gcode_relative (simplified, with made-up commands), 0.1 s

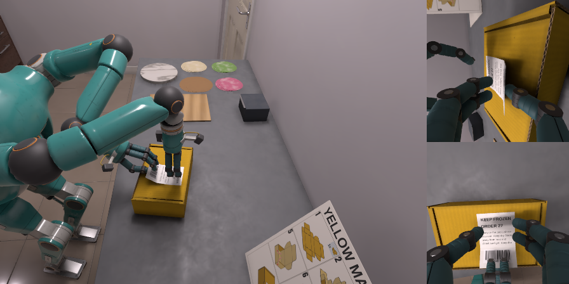R 638 -52 937, 6 -1 -100, 6 -100 1, 41, tips 0 -30 145, 12 29 146, -12 29 146. L 556 -53 912, 84 4 -54, -54 -2 -84, 16, tips 0 18 145, 12 -15 147, -12 -15 147. Base. Camera 758 -554 1537, -2 72 -69, 99 11 8

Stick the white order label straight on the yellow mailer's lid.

T1 G91 G1 X-0.1 Y0.0 Z-3.5 A0.0 B0.0 C0.0 S42.0
T2 G91 G1 X-0.8 Y-0.7 Z-0.5 A0.2 B0.2 C-0.3 S15.0
